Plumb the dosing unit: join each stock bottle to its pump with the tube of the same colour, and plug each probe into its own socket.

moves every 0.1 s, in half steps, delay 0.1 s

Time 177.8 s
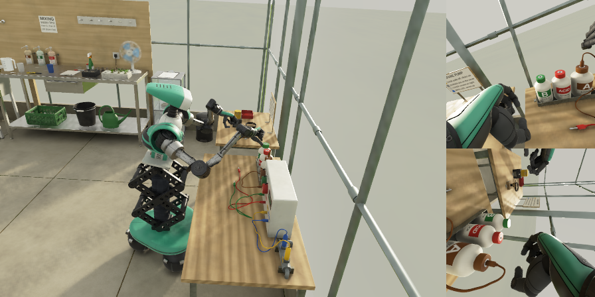C527 R572701686576565502504492600014t517527606i517567607m506544575r490540566l479539559e478718632 L526708757526593474405520474014t518474606i517433608m507457574r490460566l478461559e478732817

R503486500e490472512 L503484500500500503500e475490483
R503498500499500502500e493488508 Le483502486
L500504500
hold
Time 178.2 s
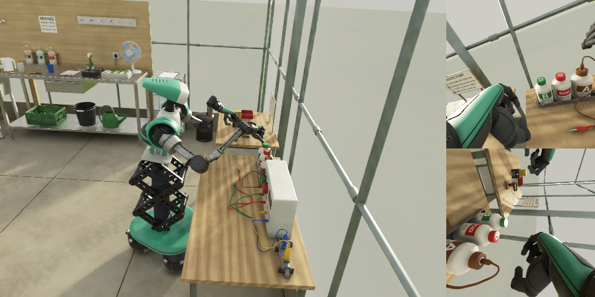C527 R573699686576565502504493600014t517527606i517567607m506544575r490540566l479539559e476715634 L526705757525593474405518474014t518474606i517433608m507457574r490460566l478461559e474731814

hold
hold
R493502502503504503500
R489512506508510507500
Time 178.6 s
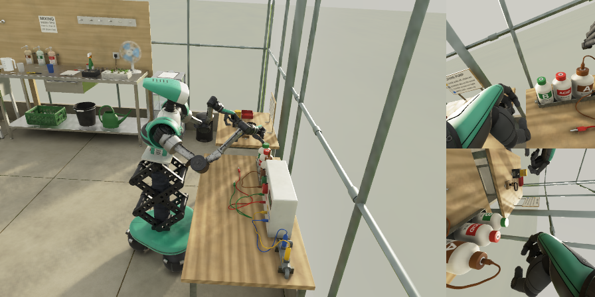C527 R573699686576565502504493600014t517527606i517567607m506544575r490540566l479539559e476715634 L527706757525593474405518474014t518474606i517433608m507457574r490460566l478461559e475731814

R482532511515520516500
R473550519523532525500
R461570527532544536500
R453584530540554542500
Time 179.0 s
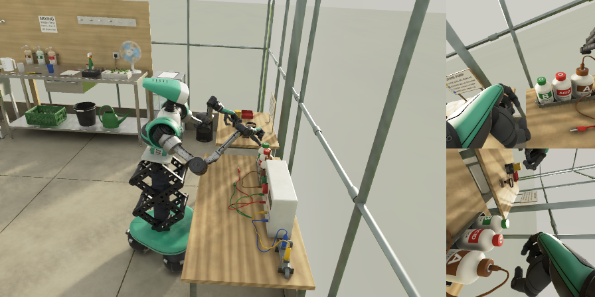C527 R570706688569573499518485597014t517527606i517567607m506544575r490540566l479539559e474719633 L527706757525593474405518474014t518474606i517433608m507457574r490460566l478461559e475731814

R448594532545560546500
R447598534546560548500
R447600534545560549500
R447602531546562550500
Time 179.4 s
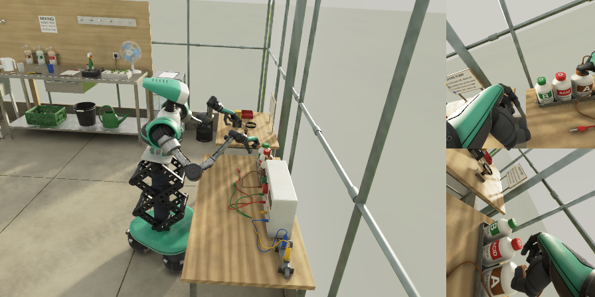C527 R557727695539592502564471571014t517527606i517567607m506544575r490540566l479539559e465733636 L527706757525593474405518474014t518474606i517433608m507457574r490460566l478461559e475731814

R447602531546562550500
R447602531545560549500
R451596529540556545500
R457590526534550540500
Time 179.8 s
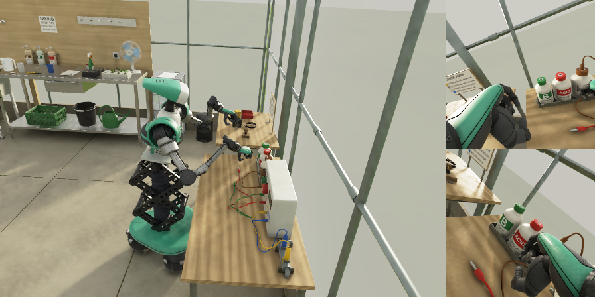C527 R545748702511597521594483530014t517527606i517567607m506544575r490540566l479539559e455746642 L527705757525593474405518474014t518474606i517433608m507457574r490460566l478461559e475731814

R468572522526538531500
R478556516517524520500
R489532509509512511500
R495518506505506504500
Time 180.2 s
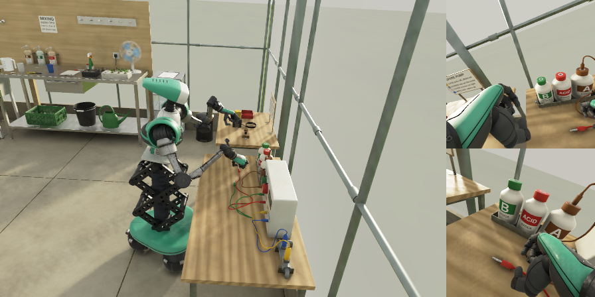C527 R539761706500594535600498506014t517527606i517567607m506544575r490540566l479539559e449751646 L526705757525593474405518474014t518474606i517433608m507457574r490460566l478461559e475731814

hold
hold
hold
hold
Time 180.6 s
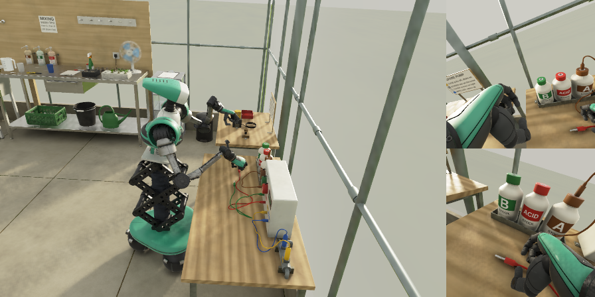C527 R539763707499593536600500503014t517527606i517567607m506544575r490540566l479539559e448752647 L527705757525593474405518474014t518474606i517433608m507457574r490460566l478461559e475731814

hold
R503506503t500502499i500498499
R503514505t501511496i501491496m500500498r500500498l500500498
R506528511499500502500t500503499i500498499m500500499r500499500l500501500
R507540517t501510497i501491497m500500498r500500498l500500499
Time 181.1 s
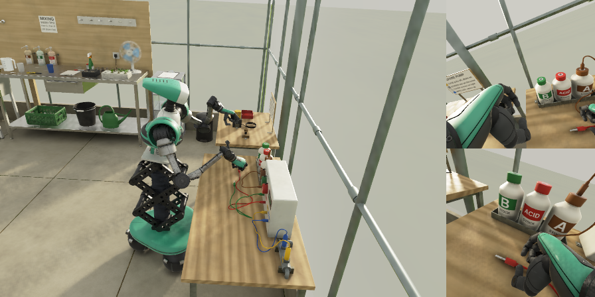C527 R539766708499593536600500503004t517533604i518562605m506543573r490540565l479539558e448752648 L526705757525593474405518474014t518474606i517433608m507457574r490460566l478461559e475731814

R508544518t500496503i499503503m500500501r500500501l500500501
R503542515498500499500t500496502
R502528510
R500518506
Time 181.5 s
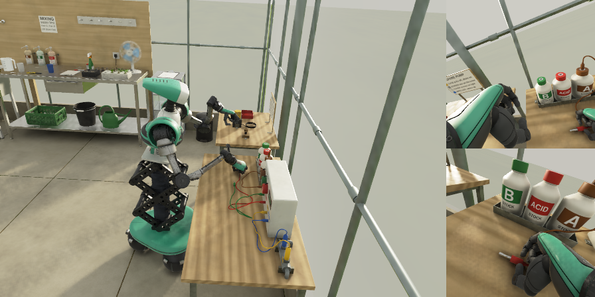C527 R540773711499594535600500503008t518531606i518564608m506543574r490540566l479539559e447753650 L527706757525593474405518474014t518474606i517433608m507457574r490460566l478461559e475731814

hold
hold
hold
R500502500t500505500i501495500
R500504500
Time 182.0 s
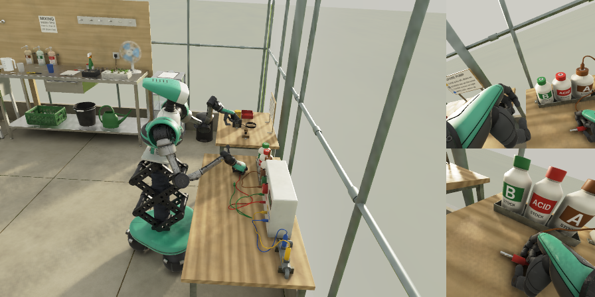C527 R540775711499594535600500503009t517530606i517565608m506543574r490540566l478539559e447753651 L527705757525593474405518474014t518474606i517433608m507457574r490460566l478461559e475731814

Ri501495500
Ri501495500
Rt500503498i501494497
Rt502516491i503483489m500500497r500501498l500500498
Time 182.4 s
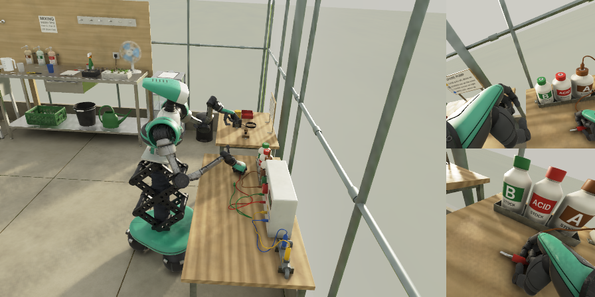C527 R540775711499594535600500503003t518533606i519559608m506543574r490540566l478539559e447753651 L526705757525593474405518474014t518474606i517433608m507457574r490460566l478461559e475731814

Rt504527481i506475479r500500497l501500497
Rt504529479i506474478m500500497
R498496499t504530479i506473479m500500497r500500497l501501497
R500488500t504526483i506475483m500500497r500500497
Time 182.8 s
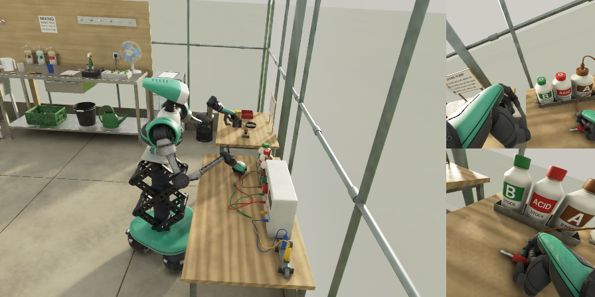C527 R540775711499594535600500503000t518536605i519558606m506543570r490540563l479539556e447754651 L526705757525593474405518474014t518474606i517433608m507457574r490460566l478461559e475731814

R503474500498498499500t503522486i505478486m500500497l500500498
R506458502495494496500t502518489i504480488m500500497r500500497l500500498
R514444502488488487500t501514492i503484491m500500497l500500498
R523434504480480480500t501513492i503485492m500500497r500501497l500501498
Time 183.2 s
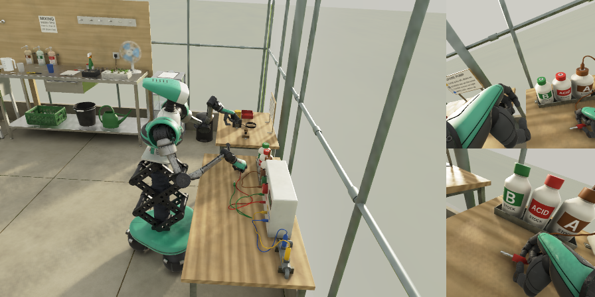C527 R541769712500594533600498506000t518535605i519558607m506544567r490540560l479540554e448753651 L527705757525593474405518474014t518474606i517433608m507457574r490460566l478461559e475731814

R536426504470472471500
R543422505463464463500t502514492m500501497r500501498l500501498
R549424505457460458500
R551426505456458456500t503517490i504482489r500501499l500501499
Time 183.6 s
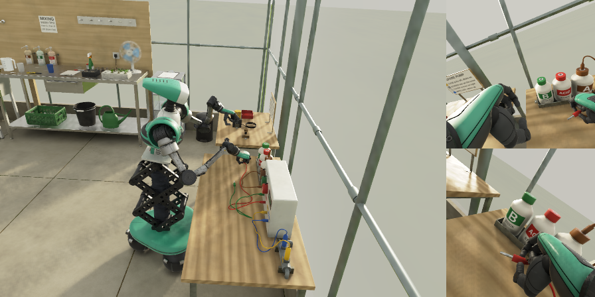C527 R551753712519598511592478533002t517535605i518558608m506544563r490541557l478541551e460745648 L527705757525593474405518474014t518474606i517433608m507457574r490460566l478461559e475731814

R551426505456458456500t503521487i504480486m500501500
R550426503456458456500t503523485i505478484r499501499
R550428503457458455500t504526482i506476481r499501499
R550428503457458455500t504528479i506474478
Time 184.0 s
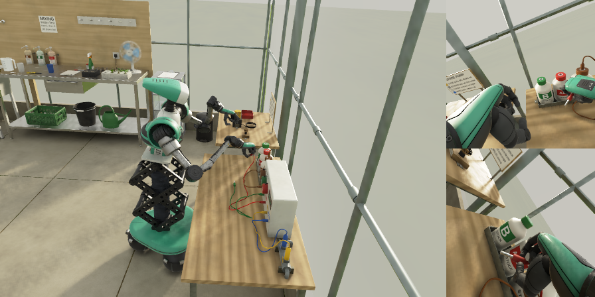C527 R562738712547588492569469565002t518535605i519558607m506545563r490542556l478542551e469735645 L527705757525593474405518474014t518474606i517433608m507457574r490460566l478461559e475731814

R551428502457456455500t505529477i507473477r500501500
R552428500454456455500
R551430499454458455500
R551432499456458456500
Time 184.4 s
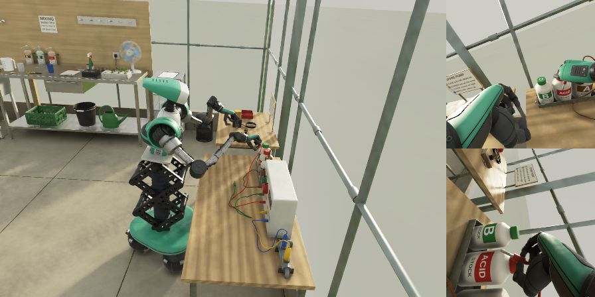C527 R572725712572568486541475588001t519536605i518558607m506545563r490543556l478542551e474728642 L527705757525593474405518474014t518474606i517433608m507457574r490460566l478461559e475731814

R549438498459460459500
R548446496463464463500
R539464497472472471500
R532480496480480480500
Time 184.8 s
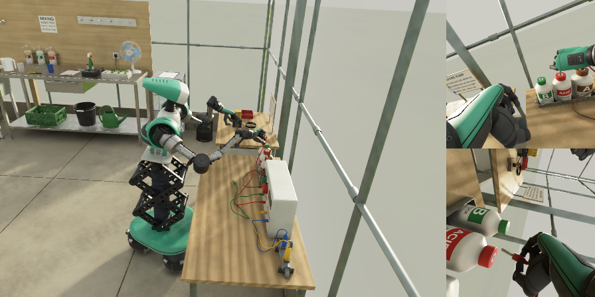C527 R583713712590543492512494599001t519536605i518559607m506545563r490543556l478542551e479716639 L527705757525593474405518474014t518474606i517433608m507457574r490460566l478461559e475731814

R523496498489488488500t502525482i506474480m500500499r500501499
R516504500495494493500t501521486i505477484m500501498r500501498l500501498
R507508501t501518489i505480487m500501497
Rt500514492i503484490
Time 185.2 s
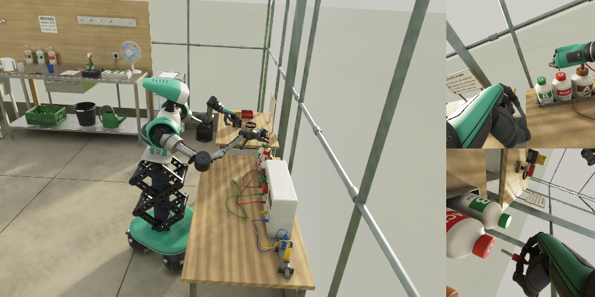C527 R588712712593536496504500600001t519536605i518558608m506546561r490544555l478543549e480713639 L527705757525593474405518474014t518474606i517433608m507457574r490460566l478461559e475731814

R500502500t500513493i503485491m500499500l500500501
hold
hold
Rt501514492m500500502r500500501l501499501
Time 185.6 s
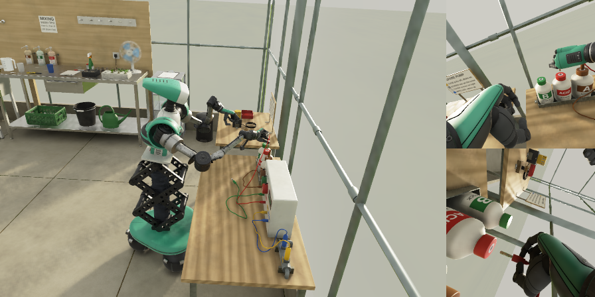C527 R588712712593536496504500600002t518535606i519558608m506545561r490544554l477543550e480713639 L527705757525593474405518474014t518474606i517433608m507457574r490460566l478461559e475731814

hold
R500500500
R500504500
R500508500
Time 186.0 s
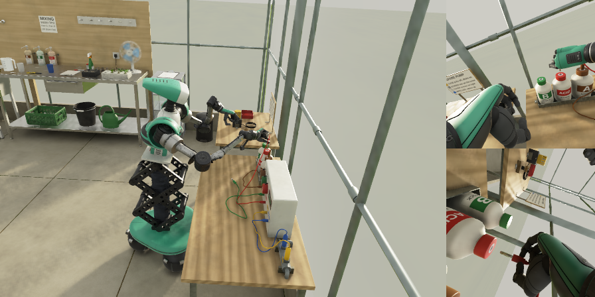C527 R588712712593536496504500600002t518535605i519558608m506545563r490544555l478542551e480713639 L527705757525593474405518474014t518474606i517433608m507457574r490460566l478461559e475731814

R501512498
R501512498
R501510498499500502500
R501510498
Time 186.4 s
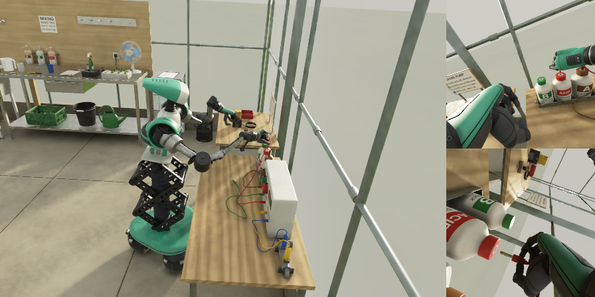C527 R588715712593536496504500600002t518535605i519558608m506545563r490544555l478542551e480714639 L527705757525593474405518474014t518474606i517433608m507457574r490460566l478461559e475731814

R501508498
R498510499
R498510499
R500510500
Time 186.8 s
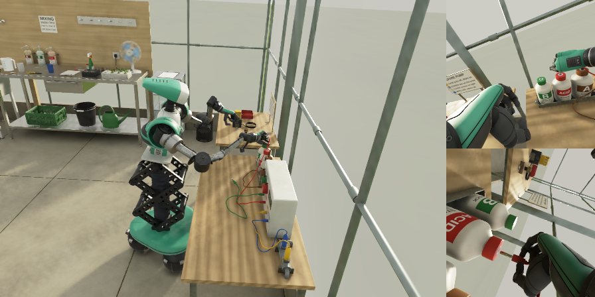C527 R588717711593536496504500600002t518535605i519558608m506545563r490544555l478542551e480714639 L527705757525593474405518474014t518474606i517433608m507457574r490460566l478461559e475731814

R500510500
R499510502
R497512500
R498512499t502517490i503483489
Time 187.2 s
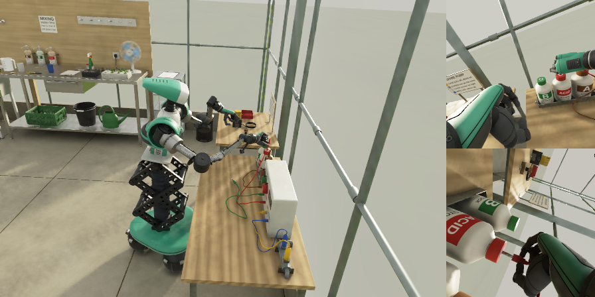C527 R588719711593536496504500600002t518535605i519558608m506545563r490544555l478542551e479715639 L526705757525593474405518474014t518474606i517433608m507457574r490460566l478461559e475731814

R498512499t503520488i504480486
R500510500t504523485i505477483
R500498500t504527481i506475480
hold
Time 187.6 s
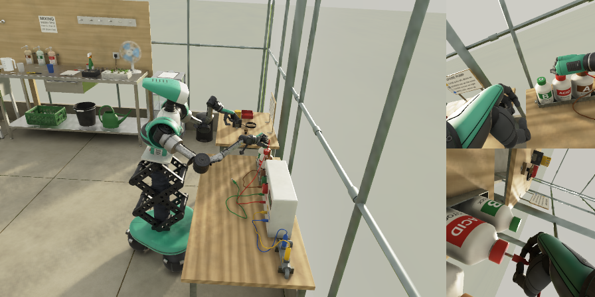C527 R588720711593536496504500600002t518535605i518558607m506545563r490544555l478542551e479716639 L526705757525593474405519474014t518474606i517433608m507457574r490460566l478461559e475731814

Ri506475480
hold
hold
hold
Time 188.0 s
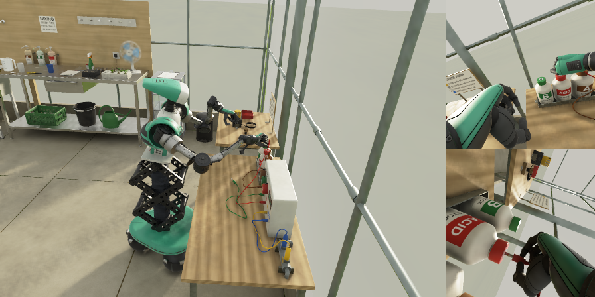C527 R588720711593536496504500600001t518536605i518558607m506545563r490544555l478542551e479716639 L526705757525593474405518474014t518474606i517433608m507457574r490460566l478461559e475731814

R503500500501500511500t503524483i505476482m500500499
R506502500500500524500t503520487i505479486m500501498r499501498l500501499
R506506500501500533500t502517490i504483489
R506510500502500534500t502514492i503486491m500500499r500500499
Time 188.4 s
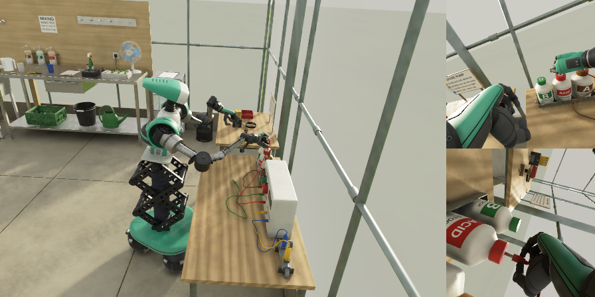C527 R588720711588548496504500600002t518535605i518558608m506546561r490544554l478543550e481712641 L526705757525593474405519474014t518474606i517433608m507457574r490460566l478461559e475731814

R506514500501500535500t502515491i504484490m500499501
R506520500501500533500t502519489i504481488r500500501l501499501
R504524498500500521500t503522486i505478485
R504528498t504524484i506476482m500500501
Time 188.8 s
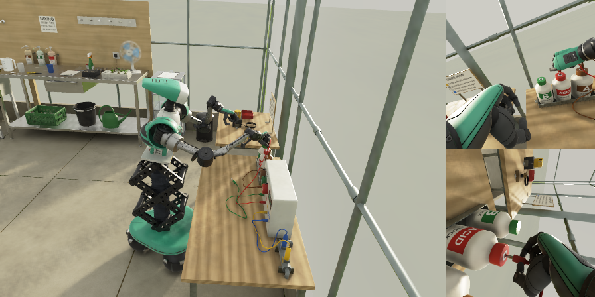C527 R588721711577564497504499600002t517535605i518558607m506545562r490544555l478542550e485708645 L526705757525593474405519474014t518474606i517433608m507457574r490460566l478461559e475731814

R505532497499500504500t506527481i507474479
R505536497t506530478i507471476
R505542497r500499500
R505546497
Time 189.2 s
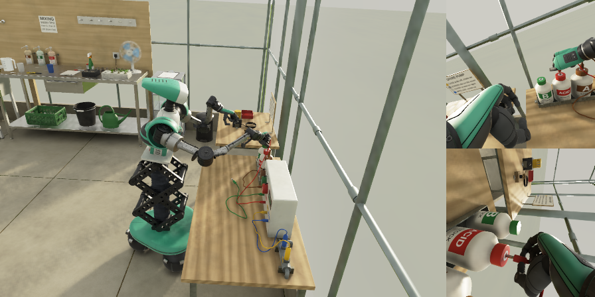C527 R588722711577564498504499600001t515537604i518559607m506545562r490544555l478542551e485708645 L526705757526593474405519474014t518474606i517433608m507457574r490460566l478461559e475731814

R505546497t508528480
R507548498
R508550497
R508554497
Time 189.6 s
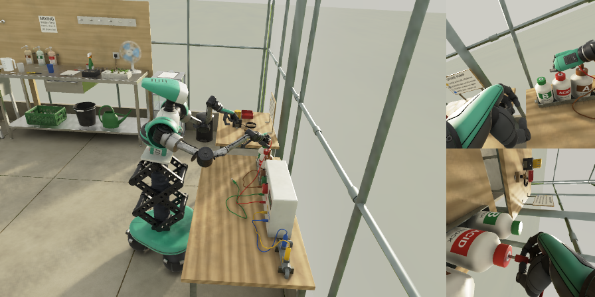C527 R588723711577564498504498600000t513537603i518560607m506546562r490543555l478542551e484710645 L525705757526593474405519474014t518474606i517433608m507457574r490460566l478461559e475731814

R508558497
R511552496
R511554496
hold
